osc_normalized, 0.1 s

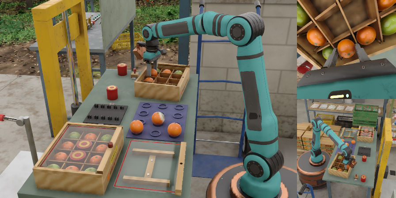R 670 -359 872, 1 0 -100, 27 96 0, 55. Base. Camera 225 1265 1570, 25 -85 -46, -96 -27 -2

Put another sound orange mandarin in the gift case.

[0.000, 0.000, 0.000, 0.000, 0.000, 0.000, 0.06, 0.000, 0.000, 0.000]
